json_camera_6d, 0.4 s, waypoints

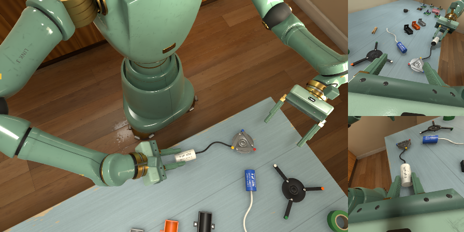R 13 123 687, 81 -4 58, 30 88 -36, 29. L 312 42 655, -59 79 17, -73 -61 32, 96. Camera 725, 1 -39 -92
{"right": {"position": [0.013, 0.123, 0.687], "rotation": [0.500, -0.470, -0.728, 0.304, 0.882, -0.360], "gripper": 0.029}, "left": {"position": [0.312, 0.042, 0.655], "rotation": [-0.355, -0.063, -0.933, -0.728, -0.608, 0.318], "gripper": 0.096}}

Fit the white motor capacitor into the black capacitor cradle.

{"right": {"position": [0.013, 0.123, 0.687], "rotation": [0.498, -0.471, -0.728, 0.304, 0.881, -0.362], "gripper": 0.019}, "left": {"position": [0.244, 0.055, 0.673], "rotation": [-0.658, 0.079, -0.749, -0.503, -0.786, 0.358], "gripper": 0.096}}
